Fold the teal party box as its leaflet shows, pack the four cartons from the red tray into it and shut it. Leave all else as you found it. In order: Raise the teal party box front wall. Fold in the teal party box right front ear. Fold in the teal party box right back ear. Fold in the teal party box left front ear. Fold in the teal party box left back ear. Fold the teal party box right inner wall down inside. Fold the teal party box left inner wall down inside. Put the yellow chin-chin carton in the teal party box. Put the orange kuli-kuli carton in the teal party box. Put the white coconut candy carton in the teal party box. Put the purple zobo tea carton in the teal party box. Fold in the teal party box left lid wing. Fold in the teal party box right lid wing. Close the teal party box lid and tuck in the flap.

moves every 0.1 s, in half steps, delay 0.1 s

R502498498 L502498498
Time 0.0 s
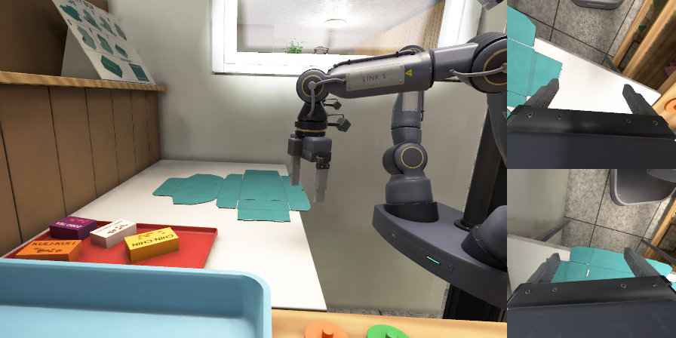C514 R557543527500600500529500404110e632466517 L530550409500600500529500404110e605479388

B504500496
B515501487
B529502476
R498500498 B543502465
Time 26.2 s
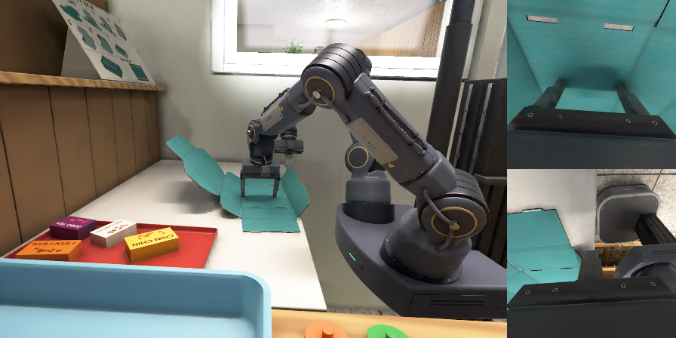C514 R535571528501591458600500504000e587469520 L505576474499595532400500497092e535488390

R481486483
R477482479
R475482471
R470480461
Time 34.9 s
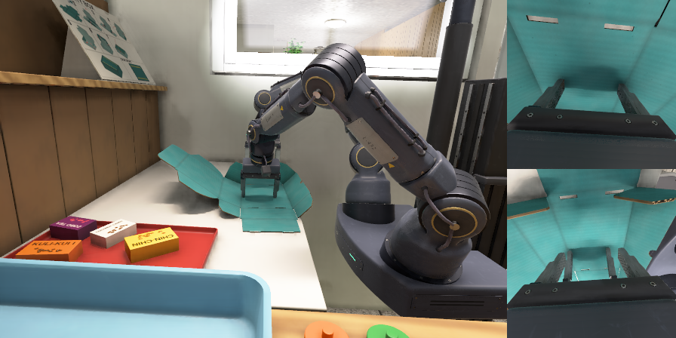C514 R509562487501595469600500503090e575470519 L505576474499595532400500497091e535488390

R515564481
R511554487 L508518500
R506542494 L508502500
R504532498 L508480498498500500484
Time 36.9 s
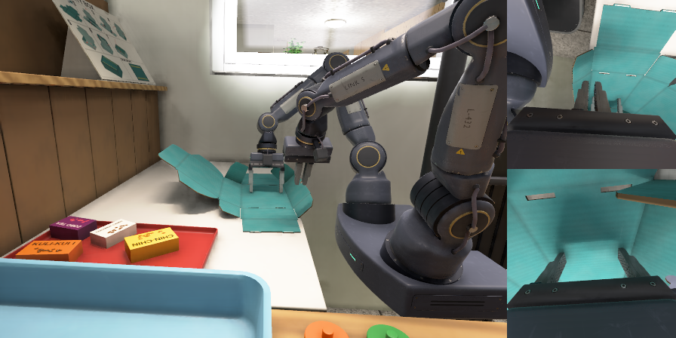C514 R511577483501595469600500503090e569473521 L534554433498591542400499496009e582468354

L526550465
L524550469
L515532481
hold
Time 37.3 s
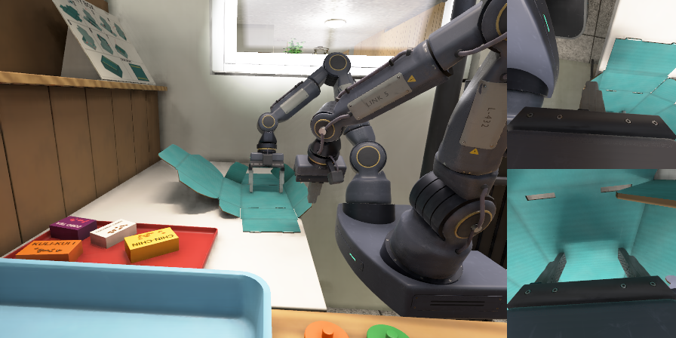C514 R511577483501595469600500503090e569473521 L539564426499590543400500497000e584468354

L500500498
hold
L500502500
L504516506
L509530512498500500500
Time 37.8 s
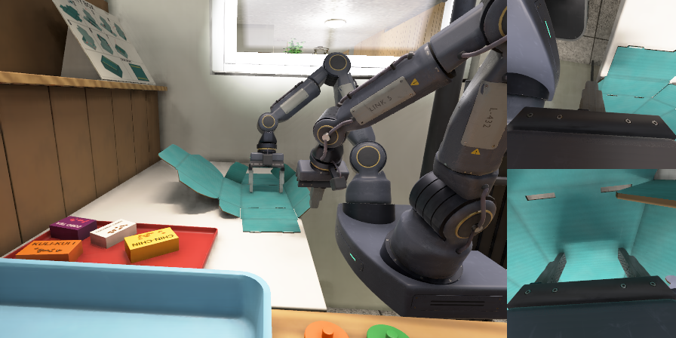C514 R511577483501595469600500503090e569473521 L539565426499590543400500496000e583468353

L509536514
L509534514
L503520516
L499504516
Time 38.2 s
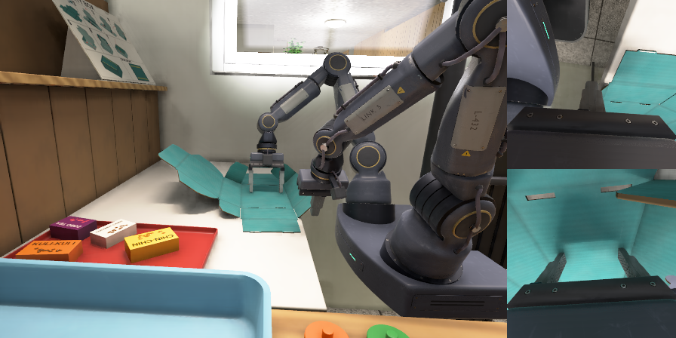C514 R511577483501595469600500503090e569473521 L541572429499591542400500497000e575470354

L497496516
L495496516
L489490515
L481482513
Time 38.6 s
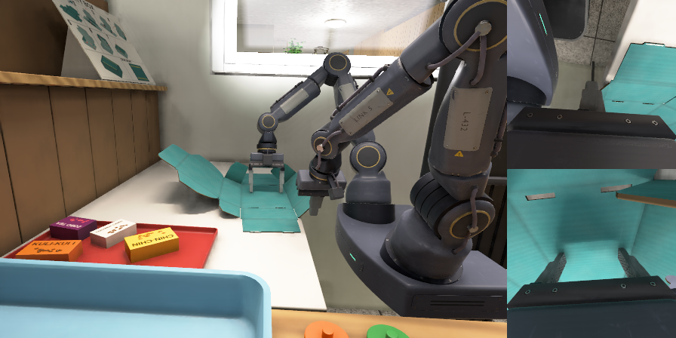C514 R511577483501595469600500503090e569473521 L540572432499591541400500497000e573470355

L475478517
L471476525
L470474540
L468474548
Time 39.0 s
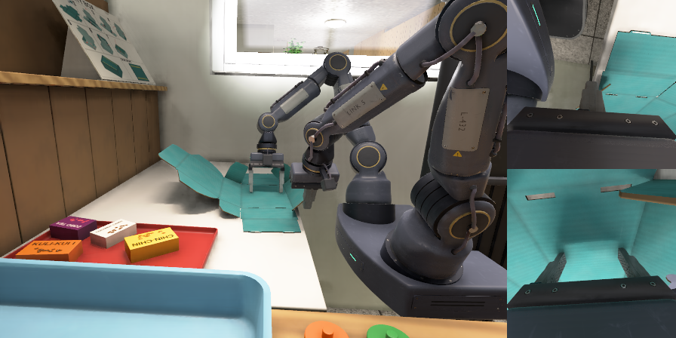C514 R511577483501595469600500503090e569473521 L535567435498591541400500496000e570470357

L471478560
L475486567
R502518498500500500500 L482496571
L488506571
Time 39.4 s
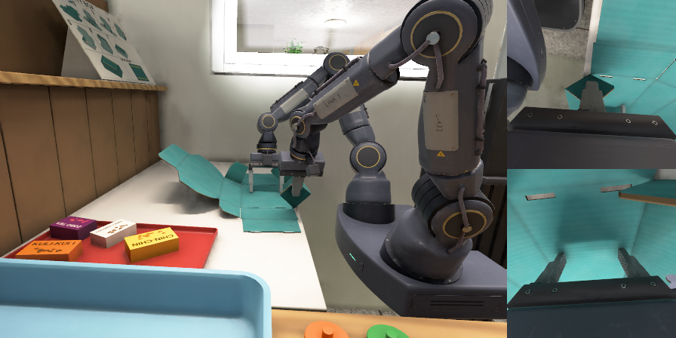C514 R511577483501595469600500503090e569473521 L529563448499591542400500497000e560472365

L499518566
L509526554
L516530539
L517530527
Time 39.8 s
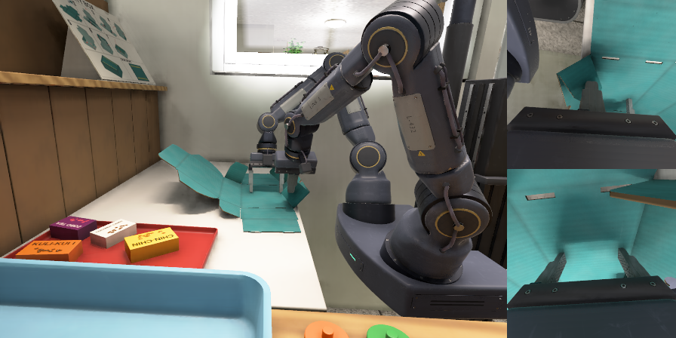C514 R511577483501595469600500503090e569473521 L529568461499591542400500497000e553474375

L513518513
hold
hold
L499470488
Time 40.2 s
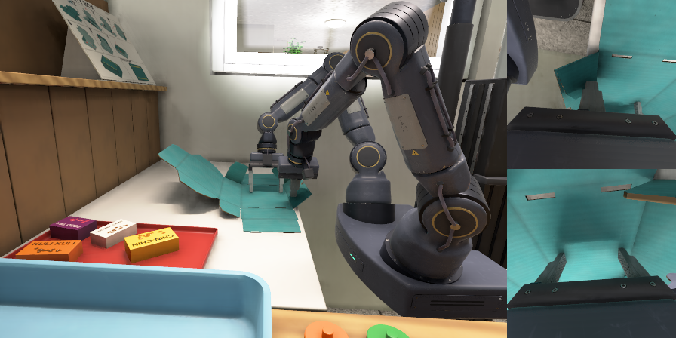C514 R511577483501595469600500503090e569473521 L531571464498591542400500496000e552474377

L499438476
L512422469
L522424467
L500448458504500500500
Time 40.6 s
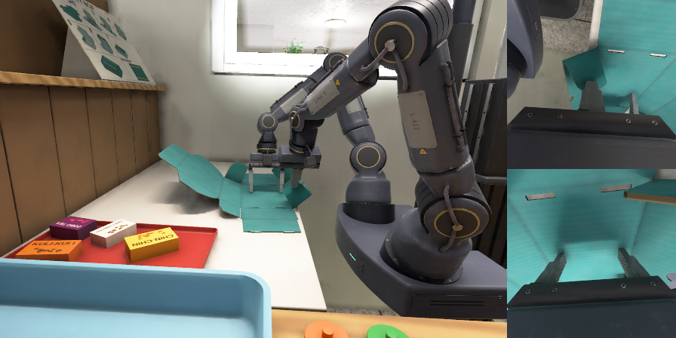C514 R511577483501595469600500503090e569473521 L533558459498591542400500496000e562470368

L467470448508500500500
L439490439510500499500
L423500436512500501500
L415504434512500501500
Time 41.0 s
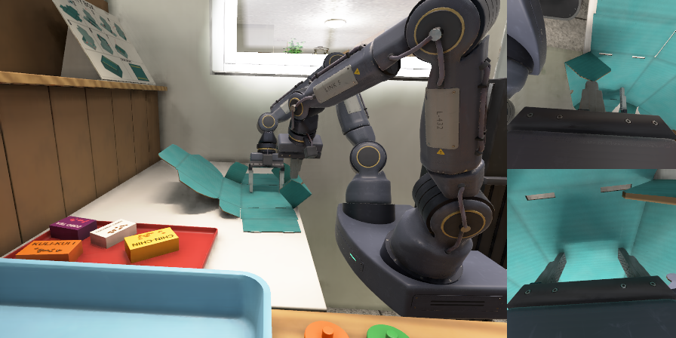C514 R511577483501595469600500503090e569473521 L524552447498588547400500496000e566471358

L419506436512500499500
L419510438510500499500
L419514442508500502500e462534464
L424524454506500502500e455538472
